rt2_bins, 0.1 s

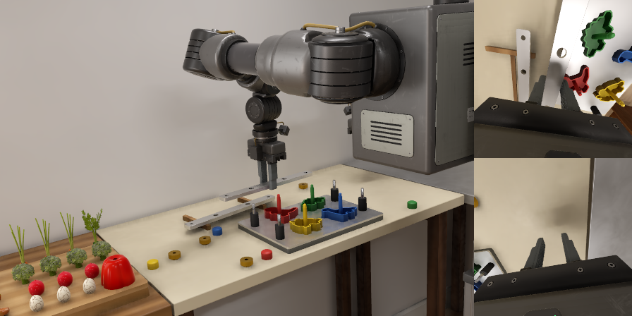R 580 -319 932, 0 0 -100, 8 -100 0, 34. L 543 89 935, 1 0 -100, -100 -5 -1, 29. Base. Camera -559 850 1347, 83 -50 -24, -53 -84 -8

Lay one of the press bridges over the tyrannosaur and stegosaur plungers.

0 128 128 128 128 128 128 177 117 121 130 129 128 126 210 128 128 128
